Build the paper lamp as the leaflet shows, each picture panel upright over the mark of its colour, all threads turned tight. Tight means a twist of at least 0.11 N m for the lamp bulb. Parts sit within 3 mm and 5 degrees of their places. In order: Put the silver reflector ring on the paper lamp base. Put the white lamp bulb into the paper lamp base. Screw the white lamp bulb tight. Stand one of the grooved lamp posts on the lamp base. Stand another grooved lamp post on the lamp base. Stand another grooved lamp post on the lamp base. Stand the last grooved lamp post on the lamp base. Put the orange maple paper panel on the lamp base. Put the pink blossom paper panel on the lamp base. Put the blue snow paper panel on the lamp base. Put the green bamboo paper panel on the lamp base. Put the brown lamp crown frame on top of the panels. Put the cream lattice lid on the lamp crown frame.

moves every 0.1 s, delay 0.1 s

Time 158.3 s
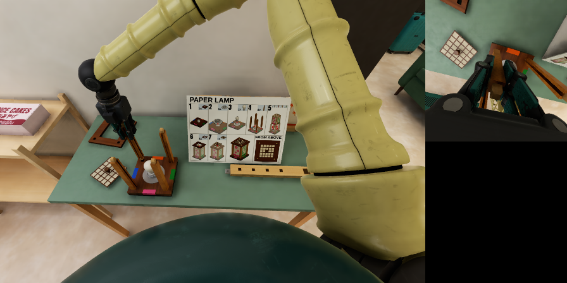C552 R423631362500600500600500496019e529516362 E485552

R500505499
R500505499
R500505499
R500506500
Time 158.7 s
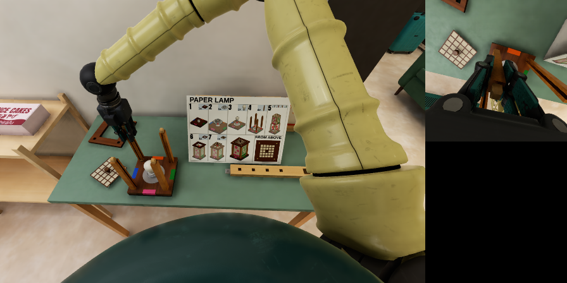C552 R422633362500600500600500496019e528516362 E485552

R500506500
R500505500
R500505500
R500505500
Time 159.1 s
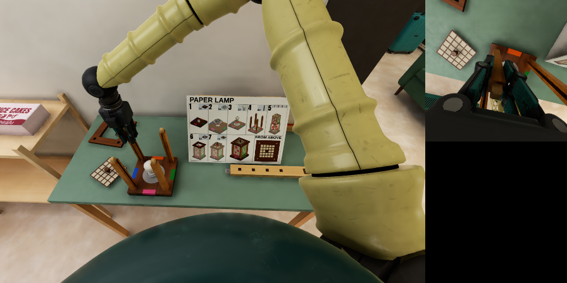C552 R423636362500600500600500496019e527517362 E485552

R500504500
Re500504502
hold
hold
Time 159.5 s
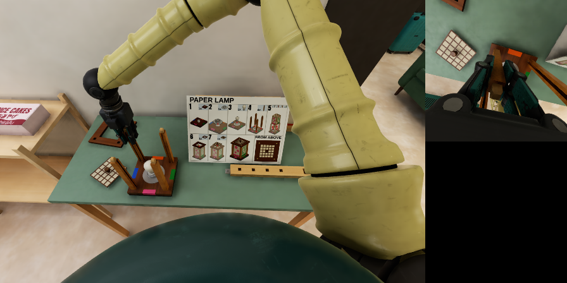C552 R422637362500600500600500496019e527518363 E485552

R500500500
hold
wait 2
R500500500500500500521
hold
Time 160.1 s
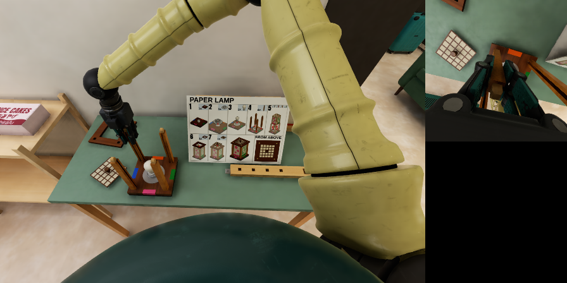C552 R423637362500600500600500496020e527518363 E485552

hold
hold
hold
hold
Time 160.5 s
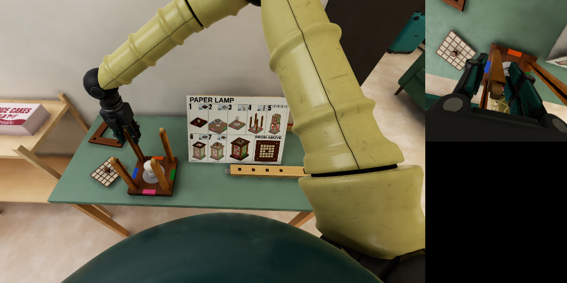C552 R423637362500600500600500496040e527518363 E485552

R500487500
R500473500500499500500
R501459500500498500500e512483494
R504452500500496499500e517482494
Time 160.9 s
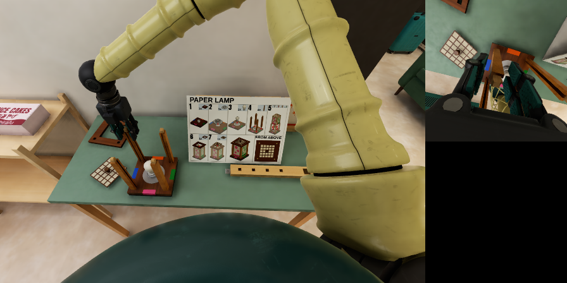C552 R423626362500600500600500498040e530513361 E485552

R511450503500493500500e525481494
R521453505499492500500e533482495
R533462508499491500500e541487497
R542473511500490499500e547492499
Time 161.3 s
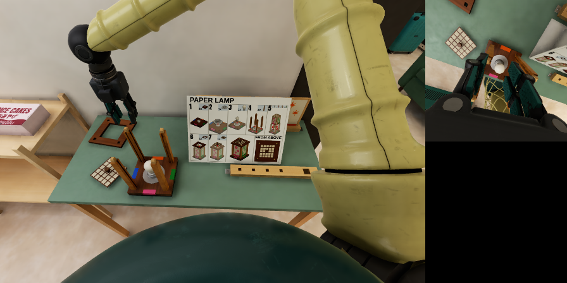C552 R432606364499600500600501510040e545506359 E485552

R548485512500489499500e551498500
R551493513499488500500e553503500
R553499513499488499500e553507500
R553501513500488499500e552509499
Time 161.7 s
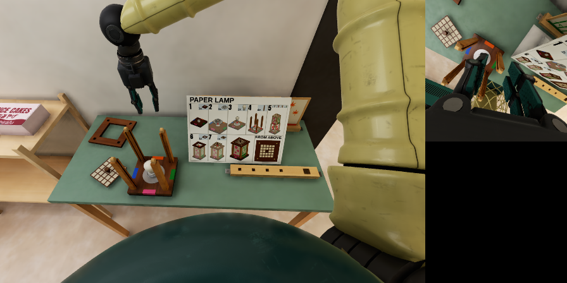C552 R453602370500600500596500527040e568506358 E485552

R552503513500487499500e551510497
R552503513500486499500e551512495
R552503513500486500500e551513493
R552503513500487500500e550514491
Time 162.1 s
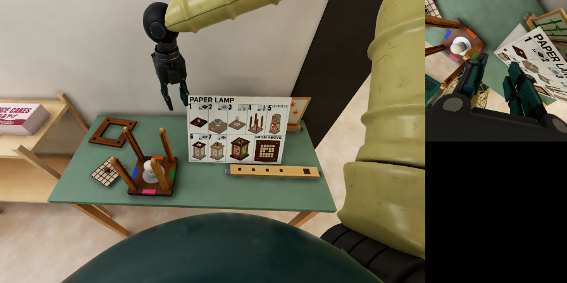C552 R476603376499600500589500546040e591511356 E485552

R552503513499486499500e549515489
R551502513500486499500e548516487
R551502513500486499500e547517485
R552502513500486499500e546517483
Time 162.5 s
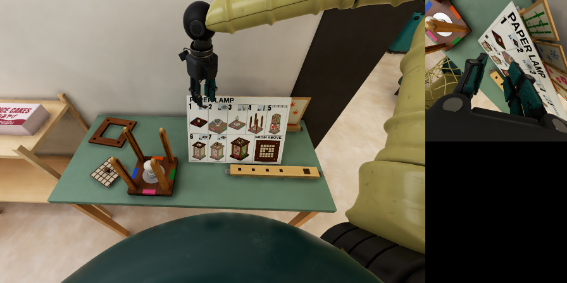C552 R499604382499600500577500563040e613518351 E485552

R552503513500485499500e545518481
R552503513500485499500e543519480
R552503513500486499500e541520479
R552502513500486499500e539520478
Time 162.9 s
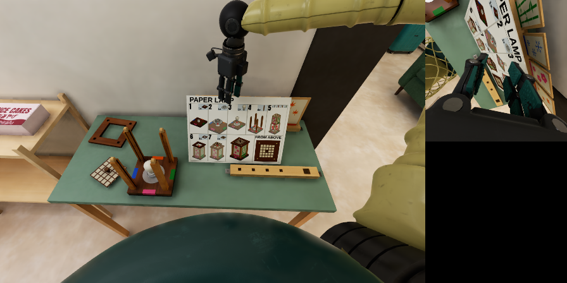C552 R522605388500600500561500579040e632527342 E485552

R551502513500486499500e536520477
R551502513500486500500e533520476
R551502514500487499500e532521476
R552502514500487499500
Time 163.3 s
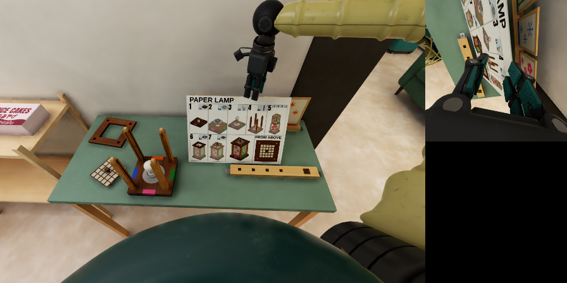C552 R545606393499600500544500590040e648537331 E485552

R552503514500487499500
R551502513500487499500
R551502513500488499500e523521477
R551503513500489499500
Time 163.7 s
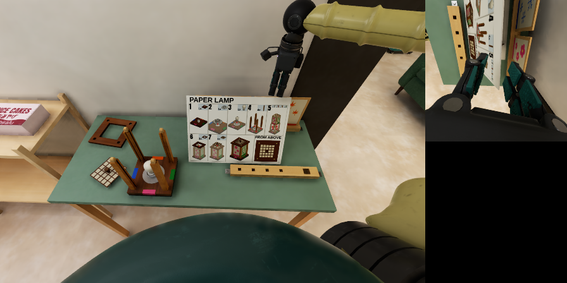C552 R567607399500600500525500597040e659545320 E485552

R551508514500489499500
R550512514500490499500
R545521512501491499500
R537528509501492500500
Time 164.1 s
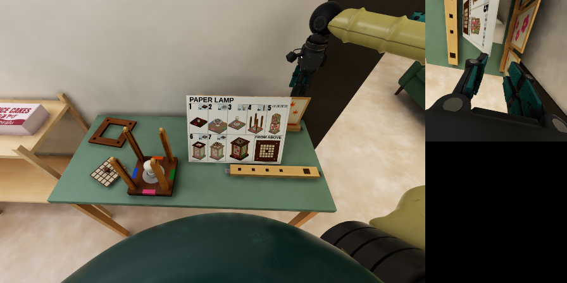C552 R589612405500600500510500599040e666553312 E485552

R524529506500494499500
R511525503500496499500
R502515501
R498504500501499499500
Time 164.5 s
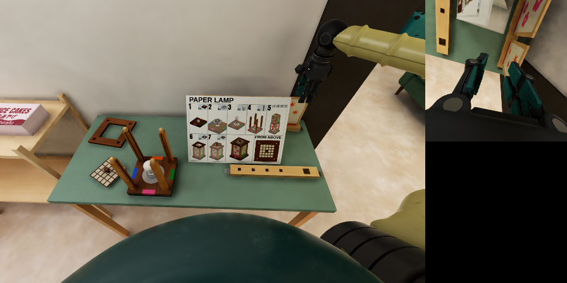C552 R596623406500600499503501600040e667557310 E485552

hold
hold
hold
hold
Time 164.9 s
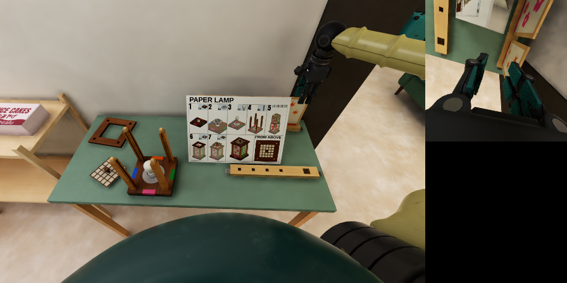C552 R596623407501600500503500600040e668557310 E485552

R503504512500500500494
R504509524e491496515
R503518529500501500500
R503526525
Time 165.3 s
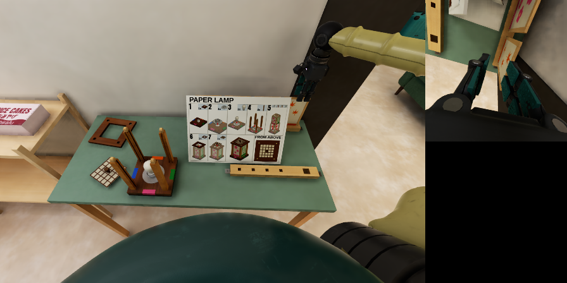C552 R597627415500600500503500600034e664556316 E485552

R501527514
R500524504
R500514500
R499504499
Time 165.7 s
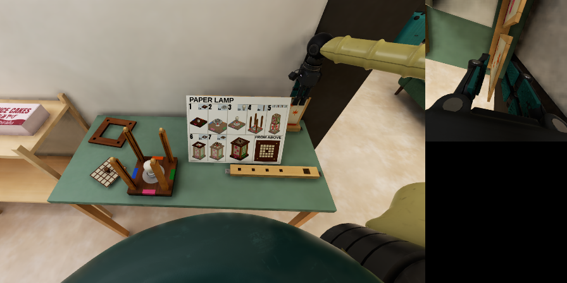C552 R598637419500600500504500600034e661556320 E485552

hold
hold
hold
hold
R500500500500500500466
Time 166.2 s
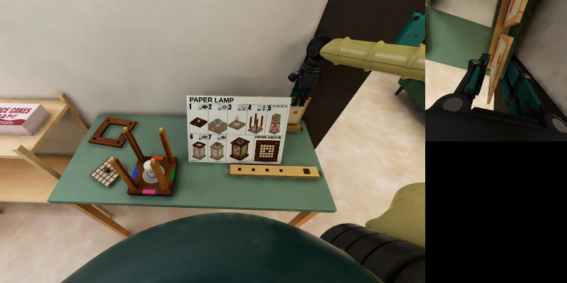C552 R597637419500600500504500600034e662556319 E485552

hold
R499499499
R499499499
hold
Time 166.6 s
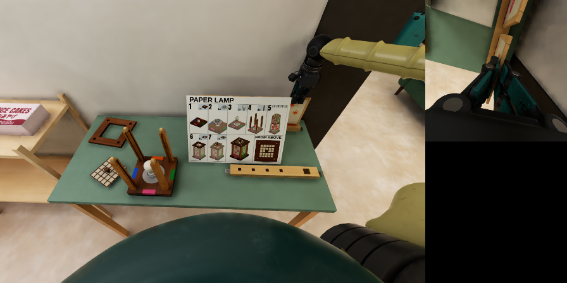C552 R598637419500600500504500600004e662556319 E485552

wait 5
R499498500
hold
hold
hold
R499486499
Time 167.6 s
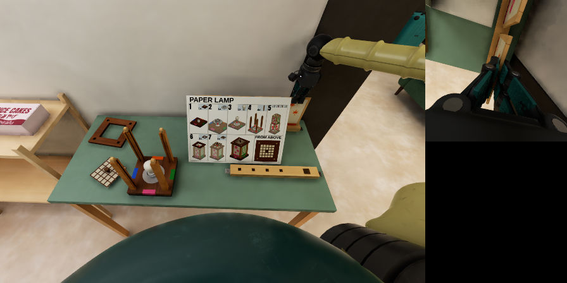C552 R598637419500600500504500600004e662556320 E485552

R499471499
R499456500e503494494
R499449500e501492496
R499445500e499488498
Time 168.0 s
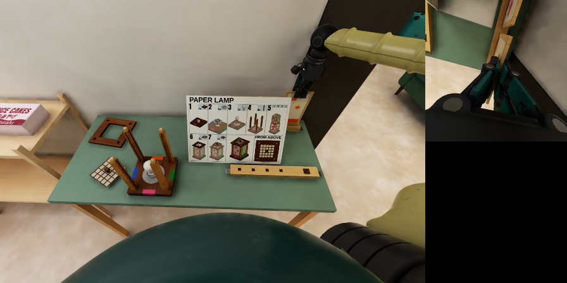C552 R598623419500600501504499600004e663553317 E485552

R498444500e498487499
R499444500
R499445501
R497445500
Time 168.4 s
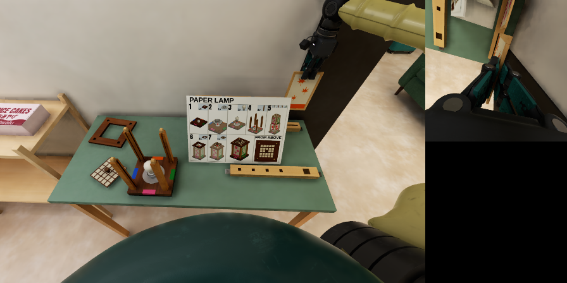C552 R598600419500600501504499600004e662547317 E485552

R493445498
R485447495e491481505
R476451492e489481507
R466461489e487480509
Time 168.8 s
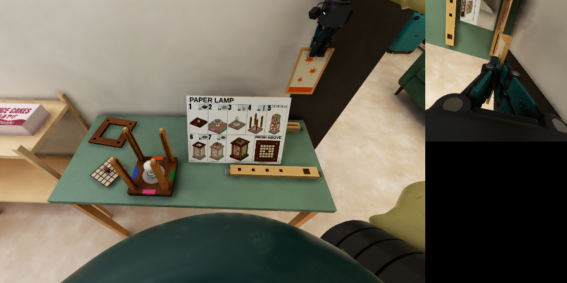C552 R593576417500600500504500600004e658539318 E485552

R457471485e486479509
R452482483e486482510
R449490482e485484511
R448496481e484485512
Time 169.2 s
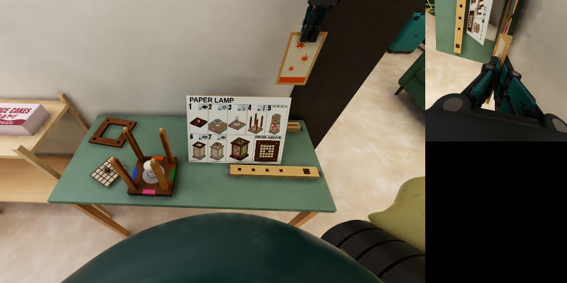C552 R575565411501600500504499600004e652531323 E485552

R448499481e483486513
R448500481e482485513
R447500481e479484514
R447500481e477483515
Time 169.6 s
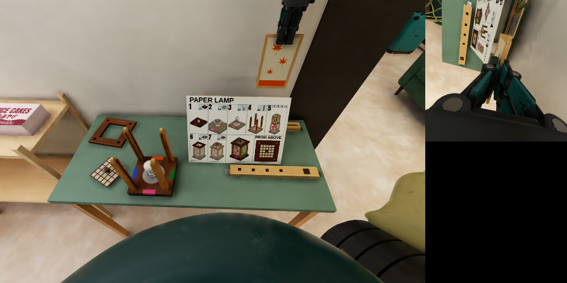C552 R552565403501600500504500600004e644523328 E485552

R447500481e475483515
R447499481e474483515
R448500481e472483515
R448500481e469482515
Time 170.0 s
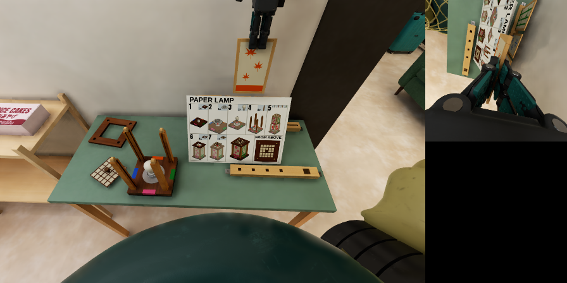C552 R530565394501600500504500600004e632515335 E485552

R447500482e467482515
R447500482e465483516
R447500481e463483515
R447500481e461484514
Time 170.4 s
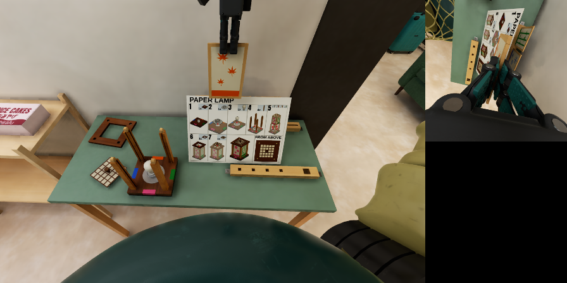C552 R507565386501600500504500600004e616508341 E485552

R447499482e460485513
R447499482e458486512
R447500481e457486511
R448501481e456487510
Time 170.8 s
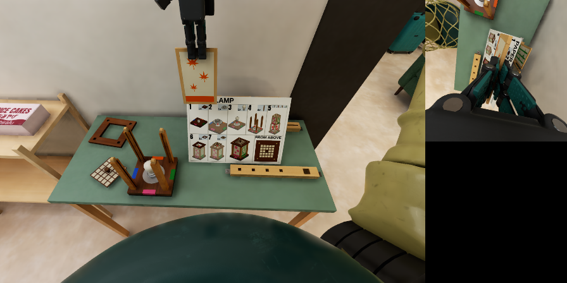C552 R485564378501600500504500600004e598500346 E485552

R448500482e455488508
R447500482e453490507
R447500482e452491506
R448502482e452492505
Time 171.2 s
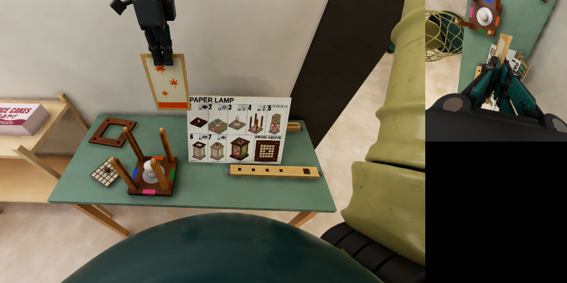C552 R462565370501600500504500600004e577495349 E485552

R449505482e453495504
R456513485e458500505
R466520488e466504505
R481522494e481506505
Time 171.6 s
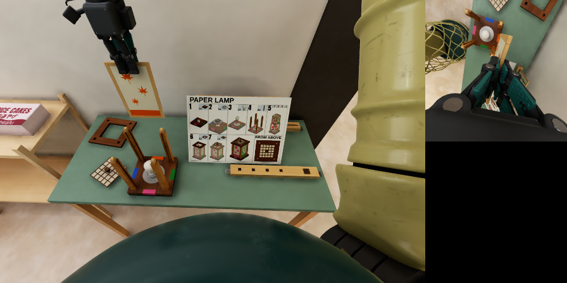C552 R442569362501600500503500600004e559495351 E485552

R494519498e493506505
R501511500e500504504
R501504500500500500500e501502502
R500500500
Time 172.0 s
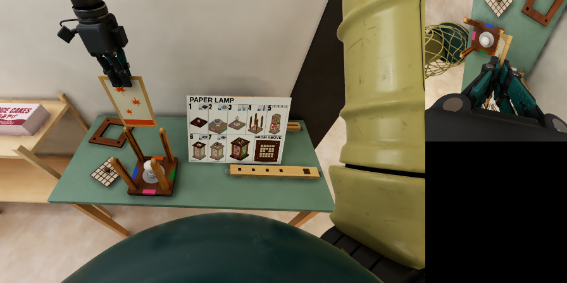C552 R439575361500600500503500600004e557496353 E485552

hold
R500500500
R500502500
R500504501
